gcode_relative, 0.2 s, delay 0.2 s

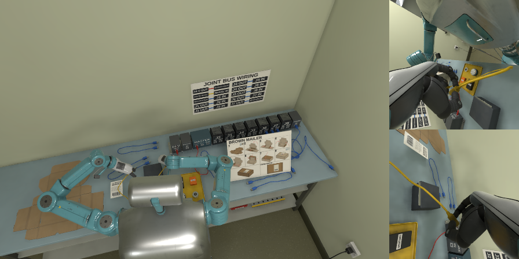R 441 -9 225, 25 -21 -94, 66 75 0, 2, tips 18 34 106, 19 57 108, 7 44 63. L 353 185 326, 32 -11 -94, 34 94 0, 0, tips 16 -34 106, 26 -55 108, 7 -45 63. Base. Camera -343 -154 1492, 63 -2 -78, -10 -99 -5

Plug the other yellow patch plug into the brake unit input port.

T1 G91 G1 X0.0 Y0.0 Z0.0 A0.0 B0.0 C0.0 S0.0
M100 (base) 16.4 -32.3 3.7
